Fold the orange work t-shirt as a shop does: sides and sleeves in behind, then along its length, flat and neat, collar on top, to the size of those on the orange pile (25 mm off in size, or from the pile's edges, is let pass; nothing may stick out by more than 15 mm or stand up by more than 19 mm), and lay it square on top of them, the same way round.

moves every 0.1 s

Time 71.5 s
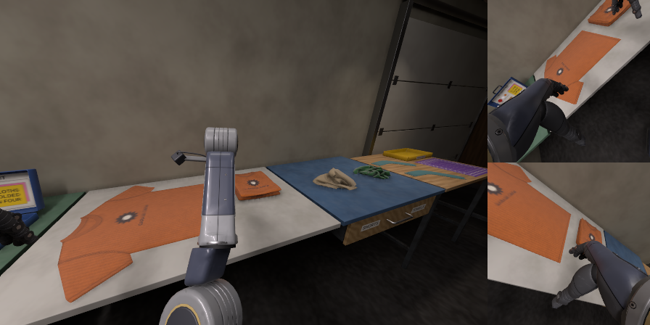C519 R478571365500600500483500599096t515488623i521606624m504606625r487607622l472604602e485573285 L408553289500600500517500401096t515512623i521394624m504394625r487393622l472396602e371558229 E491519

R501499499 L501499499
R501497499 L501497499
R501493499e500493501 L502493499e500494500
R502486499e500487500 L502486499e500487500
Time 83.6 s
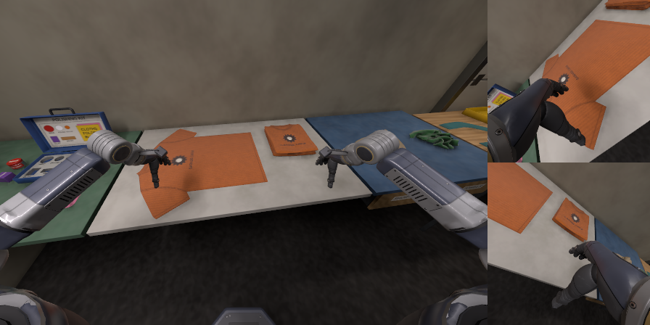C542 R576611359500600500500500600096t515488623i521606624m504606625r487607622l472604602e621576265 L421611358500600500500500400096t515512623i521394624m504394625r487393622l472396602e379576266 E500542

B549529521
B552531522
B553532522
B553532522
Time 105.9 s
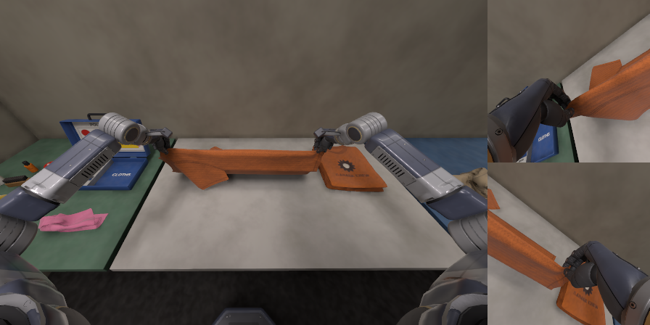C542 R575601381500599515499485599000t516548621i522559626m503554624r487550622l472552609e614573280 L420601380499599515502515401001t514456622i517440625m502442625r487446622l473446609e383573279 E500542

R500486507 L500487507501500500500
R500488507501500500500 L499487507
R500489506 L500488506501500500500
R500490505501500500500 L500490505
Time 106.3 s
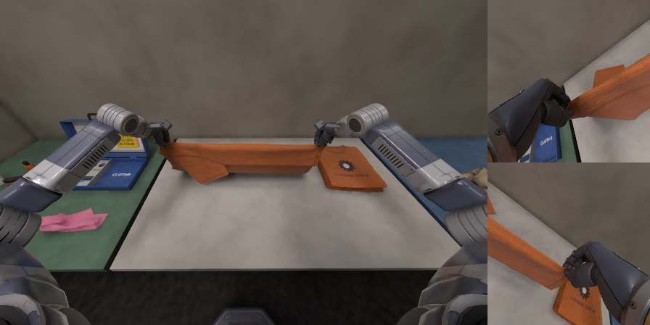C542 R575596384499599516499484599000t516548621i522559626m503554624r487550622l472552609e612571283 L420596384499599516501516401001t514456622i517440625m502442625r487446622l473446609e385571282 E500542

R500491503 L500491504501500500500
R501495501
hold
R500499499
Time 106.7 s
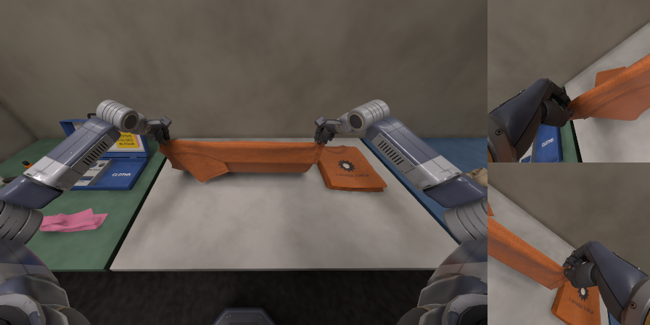C542 R575595385500599516499484599000t516548621i522559626m503554624r487550622l472552609e612570284 L420595385499599517501517401001t514456622i517440625m502442625r487446622l473446609e385570283 E500542

hold
hold
hold
hold
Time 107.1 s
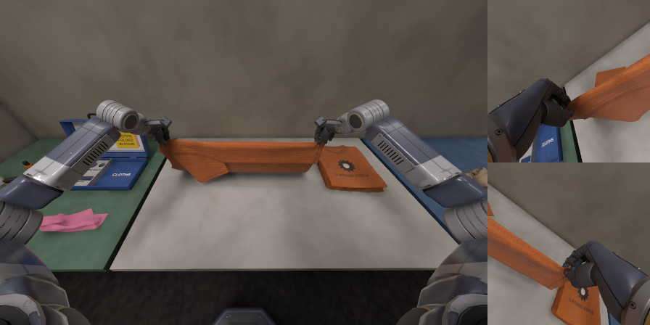C542 R575595385500599516499484599000t516548621i522559626m503554624r487550622l472552609e612570284 L420595385499599517501517401001t514456622i517440625m502442625r487446622l473446609e385570283 E500542

hold
hold
hold
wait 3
R500500497 L500500497
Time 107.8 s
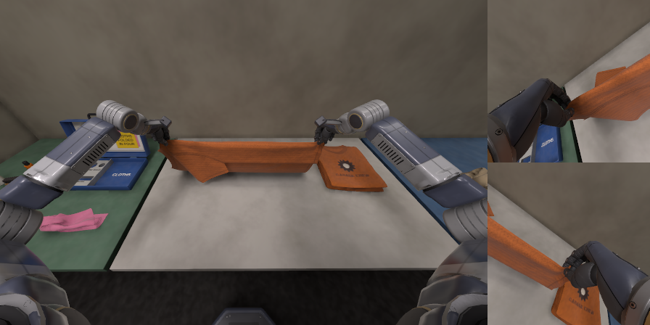C542 R575595385500599516499484599000t516548621i522559626m503554624r487550622l472552609e612570284 L420595385499599517501517401001t514456622i517440625m502442625r487446622l473446609e385570283 E500542

R500502495 L500501495
R500503494 L500503494
R500504493 L499504493
R500504493 L500504493
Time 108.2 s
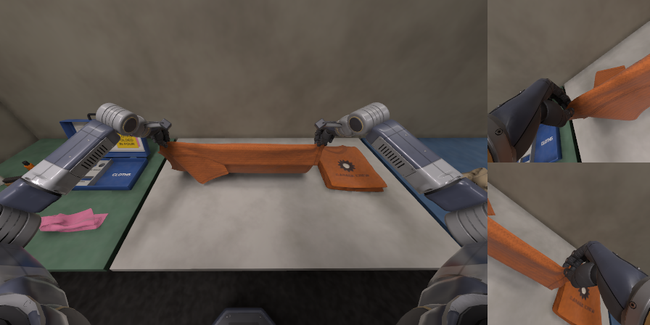C542 R575596383500599516499484599000t516548621i522559626m503554624r487550622l472552609e613571282 L420596383499599517501517401001t514456622i517440625m502442625r487446622l473446609e384571281 E500542

R500505492 L500504492
R500505491 L500506491
R500506491e503502495 L500507490
R500507490e504502493 L500507490e496503493
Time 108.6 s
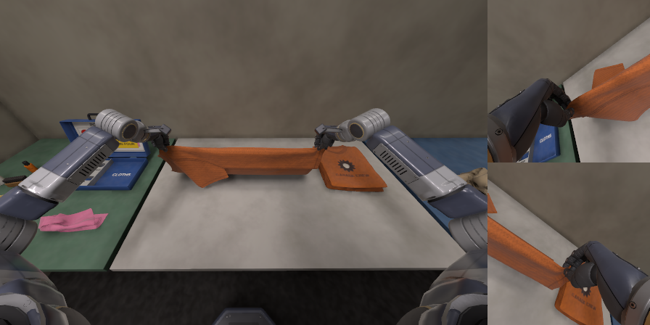C542 R575599380500599516499484599000t516548621i522559626m503554624r487550622l472552609e614572280 L420599379499599517501517401001t514456622i517440625m502442625r487446622l473446609e383573278 E500542

R500507489501500500500 L500507489501500500500
R500509488 L500508488
R500510487 L501510487
R500511487501501500500 L500511487
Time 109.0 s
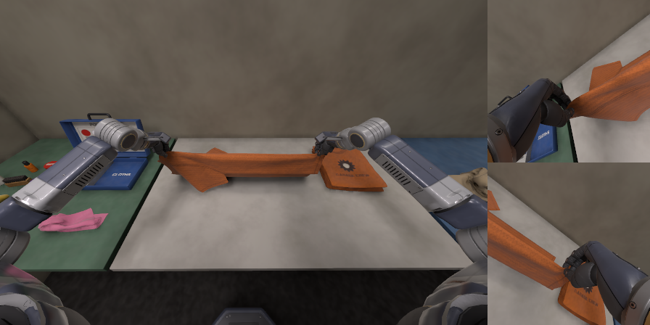C542 R575602376500599517499483599000t516548621i522559626m503554624r487550622l472552609e616575276 L420602376500598518501518402001t514456622i517440625m502442625r487446622l473446609e381576274 E500542

R500512486 L500512486501500500500
R500514485501500500500 L500513484
R500514484 L500514483
R500515483501500500500e503510485 L500515483501500500500e497510485
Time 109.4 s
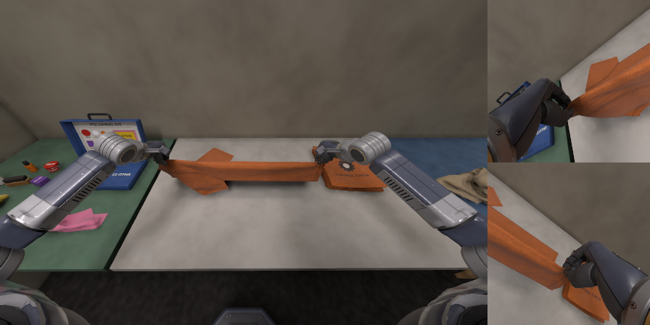C542 R575608371500598519499481598000t516548621i522559626m503554624r487550622l472552609e618581270 L421608370499598519501519402001t514456622i517440625m502442625r487446622l473446609e380581268 E500542

R500516482 L500517483e497511484
R500517482 L500517482501500500500e498513483
R501518482501500500500 L499518482
R501518481 L499518482
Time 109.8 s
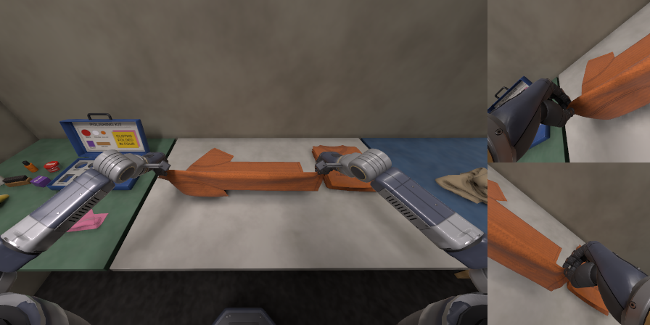C542 R575617363500598520499480598000t516548621i522559626m503554624r487550622l472552609e619586262 L421617362499598520501520402001t514456622i517440625m502442625r487446622l473446609e379587260 E500542

R500519481501500500500 L500519481501500500500
R500520481 L500520480
R501520480501500500500e498513479 L500520480
R501519480 L500519480501500500500
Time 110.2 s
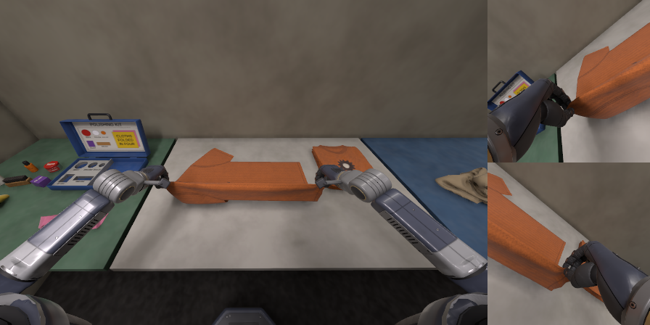C542 R575624356500598521499479598000t516548621i522559626m503554624r487550622l472552609e618593253 L421624355499598521501521402001t514456622i517440625m502442625r487446622l473446609e380594251 E500542

R501519480 L500519480
R500519480501500500500 L500519480e504511477
R500518481 L500519481501500500500e505509477
R501518481501500499500 L499518481e506510476
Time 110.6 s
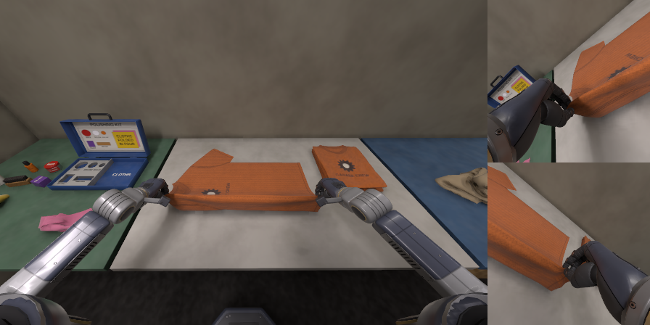C542 R575634347500597523499477597000t516548621i522559626m503554624r487550622l472552609e616600242 L421634346499597523501523403001t514456622i517440625m502441625r487446622l473446609e382600240 E500542

R501518481 L500517481
R501517482501500500500 L500517482
R500515483 L500516482501500500500
R500514483501500500500 L500515483
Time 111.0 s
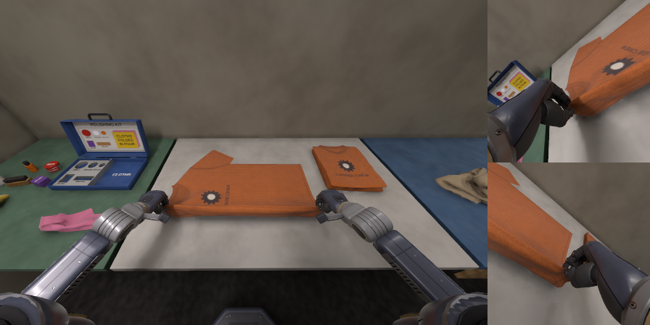C542 R575642339500597524499476597000t516548621i522559626m503554624r487550622l472552609e612604232 L421642338499597524501524403001t514456622i517440625m502441625r487446622l473446609e386604230 E500542

R500513483 L500514484
R500513484e499496483 L499512484501500500500e501496483
R501512485501500500500e504490487 L500511485e496490486
R501510486e505488489 L500511486e495488489
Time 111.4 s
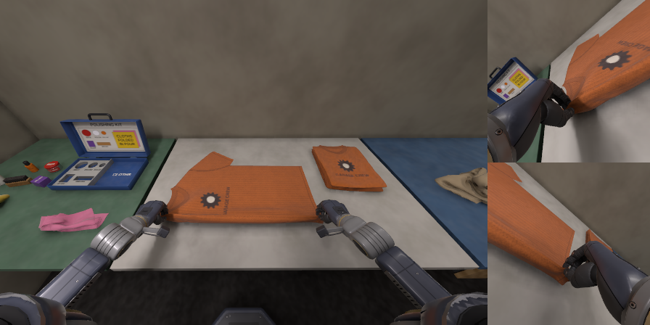C542 R575647333500597526499474597000t516548621i522559626m503554624r487550622l472552609e611603224 L421647332499597525501525403001t514456622i517440625m502441625r487446622l473446609e387604222 E500542

R501509487e504490490 L499510487e496489490
R501509488e501493490 L499508488501500500500e496490491
R500508488501500500500e500496490 L499507489e496490492
R500506489e503492493 L499506489e495489495
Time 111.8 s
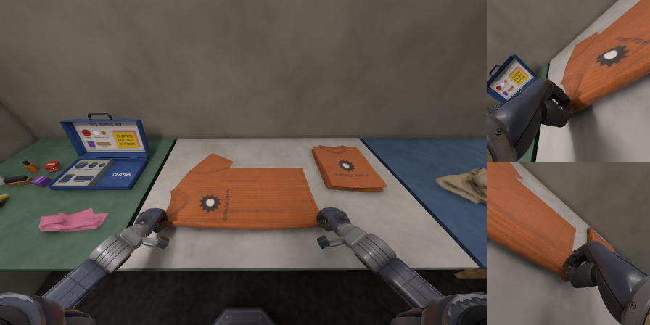C542 R575651328500597526499474597000t516548621i522559626m503554624r487550622l472552609e612600219 L421651328499597526501526404001t514456622i517440625m502441625r487446622l473446609e385599218 E500542

R501505490e506488497 L500505490e493487497
R500504491e507487499 L500504491e493487499
R500504492e506489500 L500504492e494488499
R500503493e505491500 L500503493e495490499
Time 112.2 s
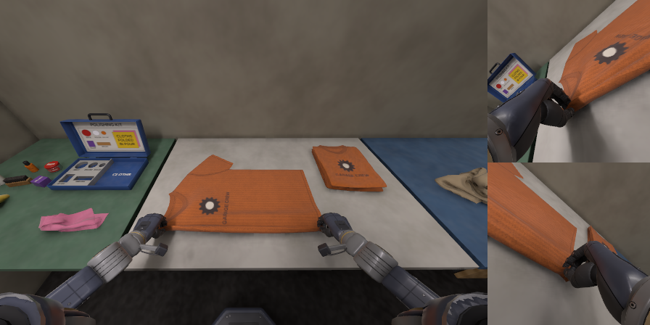C542 R575654324500596527499473596000t516548621i522559626m503554624r487550622l472552609e614596218 L421654323499597526501526403001t514456622i517440625m502441625r487446622l473446609e383594218 E500542

R501502493e504492500 L500502493e496492499
R500502494e504493500 L500502494e497493499
R500502495e503494500 L499502495e498494500
hold
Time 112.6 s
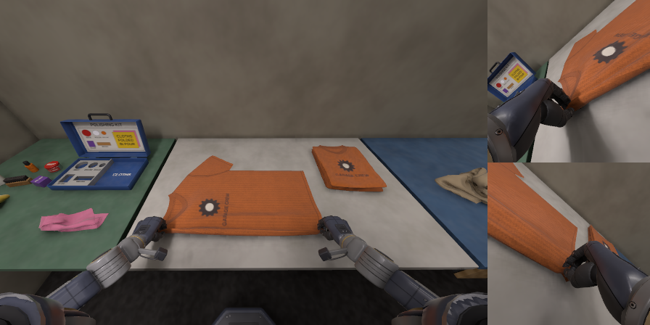C542 R575655322500596527499473596000t516548621i522559626m503554624r487550622l472552609e616592218 L421655321500597526501526403001t514456622i517440625m502441625r487446622l473446609e382591217 E500542

hold
L500499499
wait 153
R500496501 L500496502
R500491504e508490511 L500492505e492490511
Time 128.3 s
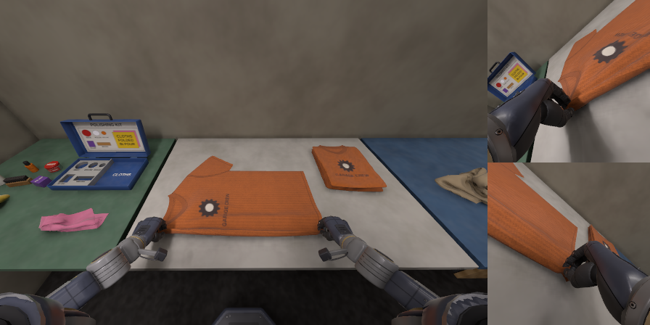C542 R575654322500596526499474596000t516548621i522559626m503554624r487550622l472552609e616592219 L421654321500597526501526403001t514456622i517440625m502441625r487446622l473446609e381591218 E500542

R500488507e512484516 L500489506e488484516
R501487508e511486516 L500487508e490485515
R501486509e508488514 L500485510e491488514
R500484510e507489515 L500484510e492488514
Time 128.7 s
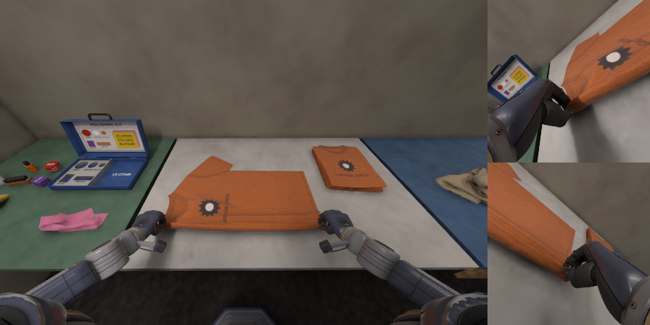C542 R575650325500596526499474596000t516548621i522559626m503554624r487550622l472552609e621586225 L421650324500597526501526403001t514456622i517440625m502441625r487446622l473446609e377584225 E500542

R500483511e507488516 L500482511e492486515
R500482512e507486517 L500481512e493485516
R501480513 L499481513e493483517
R501479514 L499480514
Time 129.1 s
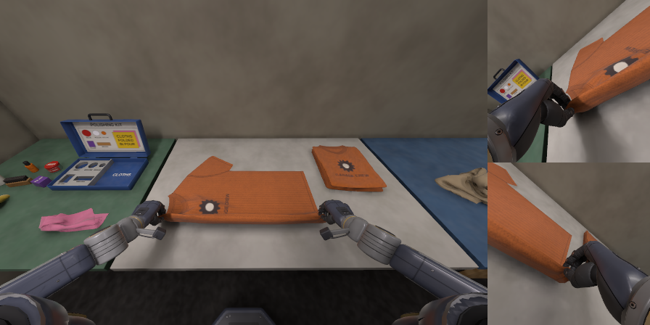C542 R575643331500596526499474596000t516548621i522559626m503554624r487550622l472552609e624580233 L421642330500597526501526403001t514456622i517440625m502441625r487446622l473446609e374578232 E500542

R500479515 L500478516
R500478516 L500477517501500500500
R500477517 L500477517
R500477518e502485519 L500477518e498483519
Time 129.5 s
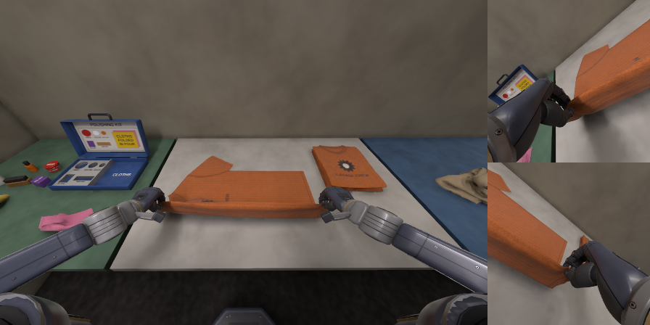C542 R575632339500596526499474596000t516548621i522559626m503554624r487550622l472552609e626571241 L421632338500597526501526403001t514456622i517440625m502441625r487446622l473446609e372569240 E500542

R500477519e501484519 L500477519e499481521
R500477519 L500477519e500479520
R500477519501500500500 L500477519501500500500
R500477519502500500500 L500477519502500500500
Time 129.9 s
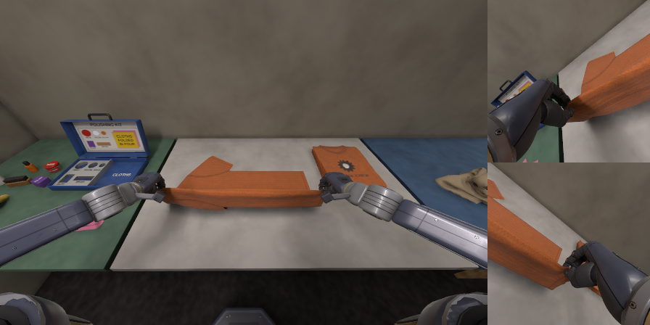C542 R575622347500596527499473596000t516548621i522559626m503554624r487550622l472552609e626563250 L421622347500596526501526404001t514456622i517440625m502441625r487446622l473446609e372561249 E500542

R501478519 L499477520502500500500
R500478520502500500500 L499478520502500500500
R500479520503500500500 L500479519502500500500
R501480519e496484514 L500479519503500500500
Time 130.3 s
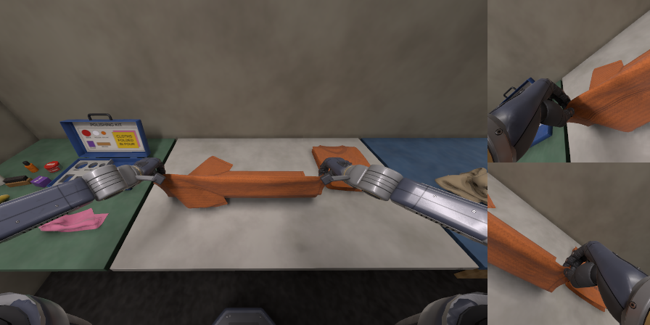C542 R575613357500596529499471596000t516548621i522559626m503554624r487550622l472552609e625557256 L421613356500596529501529404001t514456622i517440625m502441625r487446622l473446609e373554255 E500542

R501480518502500500500 L499480519e505486514
R499481518502500500500 L500481518502500500500e506486515
R499483517 L500482517502500500500e506488514
R500484517502501500500 L499484516502500500500e505490511
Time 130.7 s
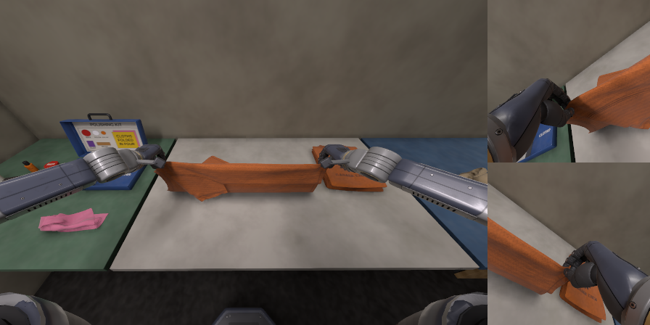C542 R575605365500595531499469595000t516548621i522559626m503554624r487550622l472552609e623550262 L421605364500595531501531405001t514456622i517440625m502441625r487446622l473446609e375548260 E500542

R501485515 L499485515502500500500
R501486514502500500500 L500486514m502513494
R500487512 L500487513501500500500e503501510
R500489511 L500489511502500500500
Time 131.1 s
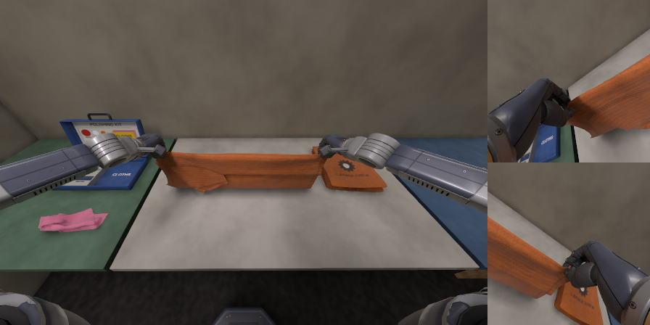C542 R575600371500594533500467594000t516548621i522559626m503555624r487550622l472552609e621547266 L421599370500594533501533406001t514456622i517440625m503441625r487446622l473446609e377546265 E500542

R500491510501500500500 L500491509
R500492508e498504507 L499493507e501505506
R500495504 L500495504
hold
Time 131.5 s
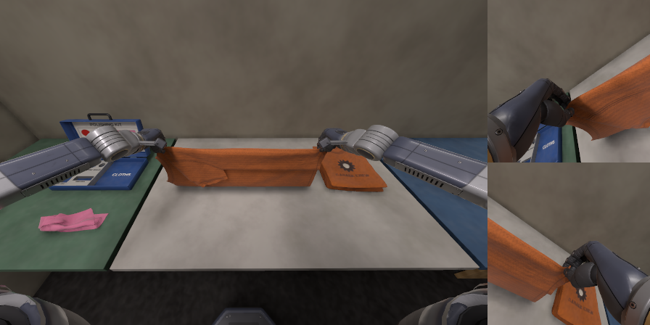C542 R575596376500594534499466594000t516548621i522559626m503555624r487550622l472552609e620548268 L421596375500594534500534406001t514456622i517440625m503441626r487446622l473446609e377547267 E500542

hold
hold
hold
hold
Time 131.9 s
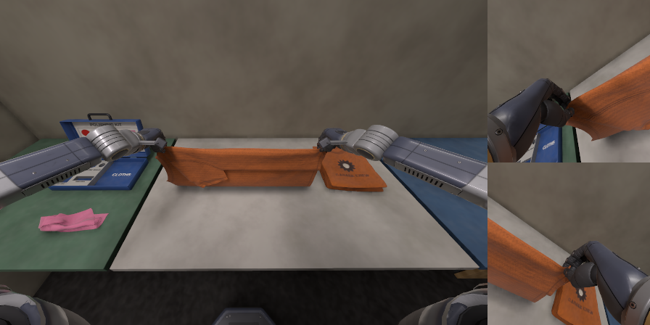C542 R575596376500594534499466594000t516548621i522559626m503555624r487550622l472552609e620548268 L421596375500594534501534406001t514456622i517440625m503441626r487446622l473446609e377547267 E500542

hold
hold
hold
hold
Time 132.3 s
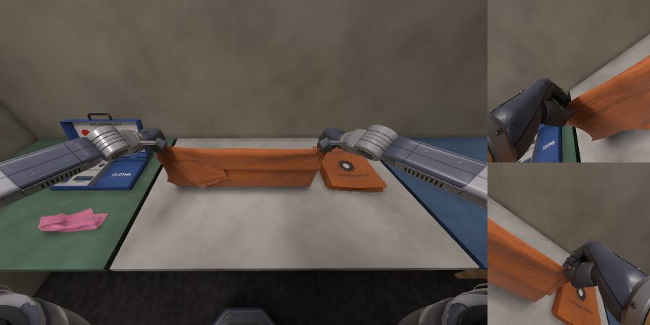C542 R575596376500594534499466594000t516548621i522559626m503555624r487550622l472552609e620548268 L421596375500594534501534406001t514456622i517440625m503441626r487446622l473446609e377547267 E500542

hold
hold
hold
hold
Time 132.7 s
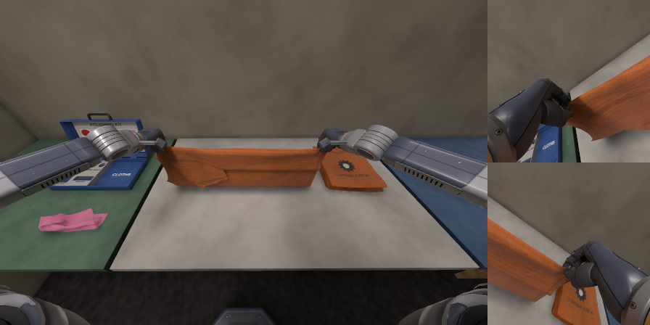C542 R575596376500594534499466594000t516548621i522559626m503555624r487550622l472552609e620548268 L421596375500594534501534406001t514456622i517440625m503441626r487446622l473446609e377547267 E500542

hold
hold
hold
hold
hold
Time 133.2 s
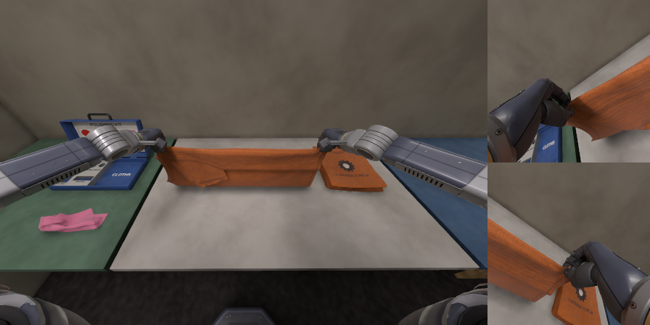C542 R575596376500594534499466594000t516548621i522559626m503555624r487550622l472552609e620548268 L421596375500594534501534406001t514456622i517440625m503441626r487446622l473446609e377547267 E500542

hold
hold
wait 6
R500496495 L499496495
R500493490 L499493490
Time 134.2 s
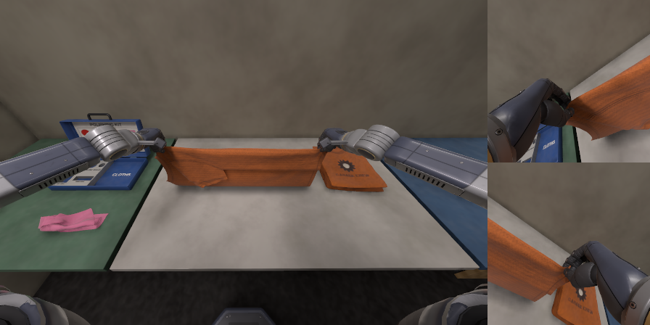C542 R575595374500594534499466594000t516548621i522559626m503555624r487550622l472552609e620547268 L420595374500594534501534406001t514456622i517440625m503441626r487446622l473446609e377547266 E500542

R501490486 L500490486e496502490
R500488484e504501489 L500489484e495508490
R500488482e506507487 L499488482e495504487
R500488481 L499487481e496497485
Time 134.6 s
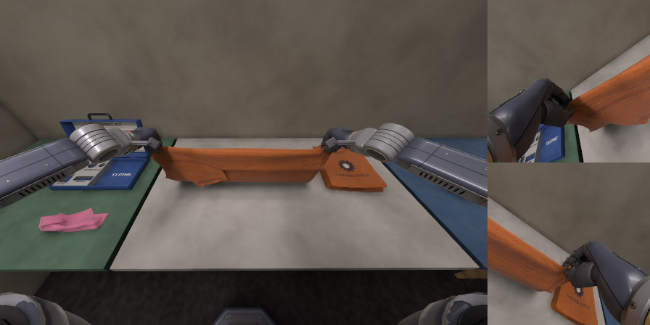C542 R575591368500594534499466594000t516548621i522559626m503555624r487550622l472552609e622548263 L420591367500594535501535406001t514456622i517440625m503441626r487446622l473446609e375548261 E500542

R501487479 L500487478e497491482
R501487476 L500488476
R500488474 L500489475
R500490474e504504480 L500490474e496502480
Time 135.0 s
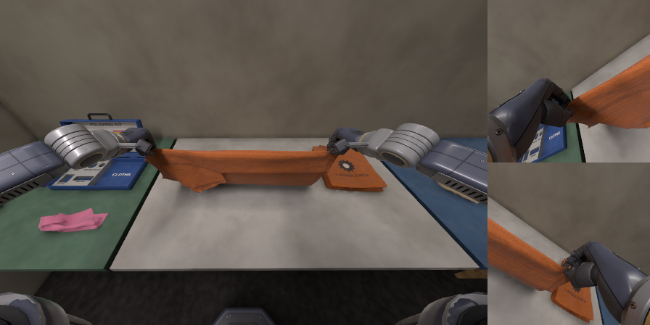C542 R575585358500594534499466594000t516548621i522559626m503555624r487550622l472552609e623545254 L420586357499594535501535406001t514456622i517440625m503441626r487446622l473446609e374545252 E500542

R501492474e505512480 L500491473e495510480
R501493474 L500492474
R500493474 L500493474
R500494474 L500494474
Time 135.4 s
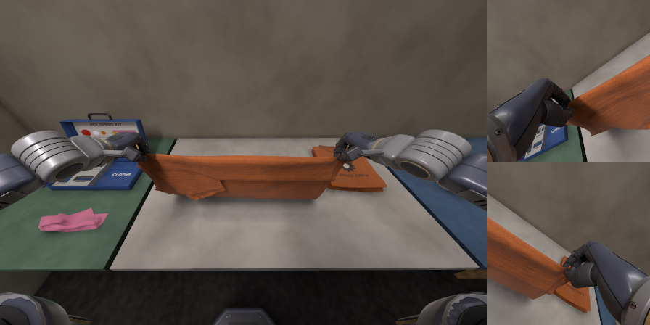C542 R575583347500594534499466594000t516548621i522559626m503555624r487550622l472552609e625548244 L420583346499594535501535406001t514456622i517440625m503441626r487446622l473446609e372547242 E500542

R500495475501500500500 L500495475
R500496476e499498476 L500496477500500499500e502497478
R501497479 L500497479
R501497481 L500498481
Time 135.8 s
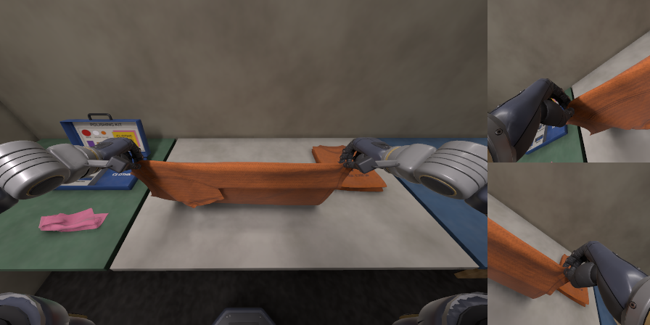C542 R575581338500594535500465594000t516548621i522559626m503555624r487550622l472552609e625547234 L421581337500594535501535406001t514456622i517440625m503441626r487446622l473446609e373546232 E500542

R500498484 L500499484
R500499487 L500499487
R500500493
L500499497
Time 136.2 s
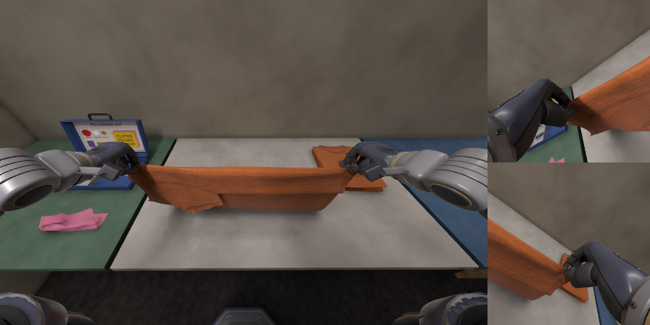C542 R575581334500594535500465594000t516548621i522559626m503555624r487550622l472552609e624548229 L421581333500594535501535406001t514456622i517440625m503441626r487446622l473446609e374547227 E500542

hold
hold
hold
hold
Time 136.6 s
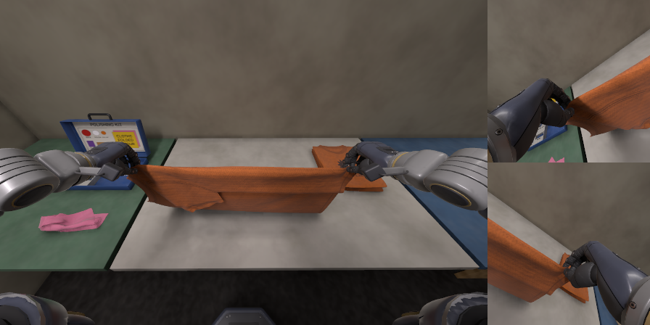C542 R575581334500594535500465594000t516548621i522559626m503555624r487550622l472552609e624548229 L421581333500594535501535406001t514456622i517440625m503441626r487446622l473446609e374547227 E500542

Le498510504
Le496521507
R500499499 Le496523507
hold
